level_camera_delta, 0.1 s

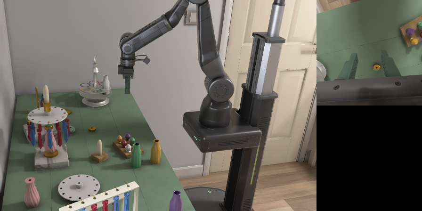R -108 658 1556, 0 100 1, 12 1 -99, 44. Base. Camera 867, 2 43 90, 100 -6 0

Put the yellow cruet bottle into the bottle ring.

R529501441499496500500 B500500500
